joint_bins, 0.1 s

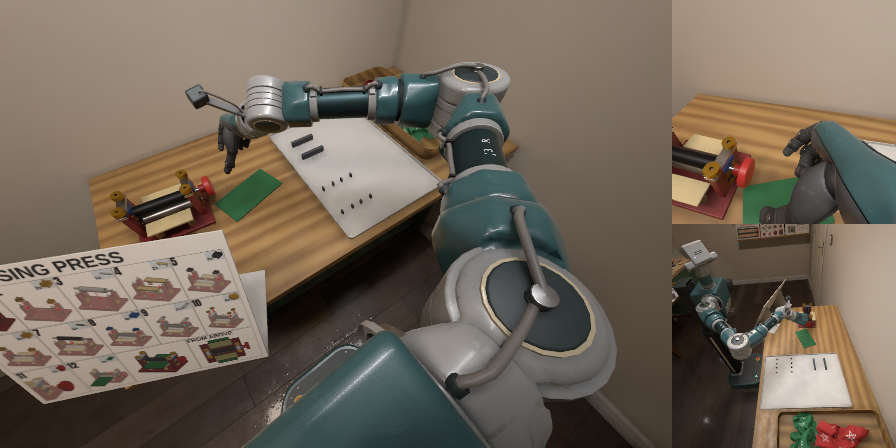R joints 84 53 -89 105 55 -49 89, 620 -96 973, 12 51 -85, 97 -22 0, 44, tips 15 6 124, 15 87 126, 6 44 74, -10 40 66, -22 39 60. Torso joints 672. Base. Head -36 58. Camera 108 -45 1379, 43 -31 -85, -59 -80 0

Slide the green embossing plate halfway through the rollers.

128 128 128 128 128 128 128 118 128 128 128 128 128 128 128 128 128 128 128 128 128 128 128 128 124 129 122 128 128
